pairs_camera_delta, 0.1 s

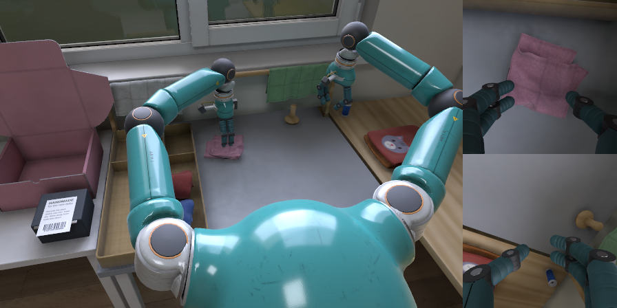R 325 -168 1035, -2 63 78, -65 -60 47, 26, tips 0 -22 146, 12 21 146, -12 21 147. L -23 -65 1077, 1 75 66, -21 -64 74, 66, tips 0 42 145, 12 -41 147, -12 -41 147. Base. Camera 721, 0 -76 -65

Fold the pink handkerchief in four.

R: position x=+0 y=+0 z=+0 grip=-1 thumb thumb_x=+0 thumb_y=+0 thumb_z=+0 index index_x=+0 index_y=+0 index_z=+0 middle middle_x=+0 middle_y=+0 middle_z=+0 | L: position x=+0 y=+2 z=+3 rotation rx=-0.1 ry=+0.8 rz=+1.4 grip=-9 thumb thumb_x=+0 thumb_y=-8 thumb_z=+0 index index_x=+0 index_y=+8 index_z=+0 middle middle_x=+0 middle_y=+8 middle_z=+0
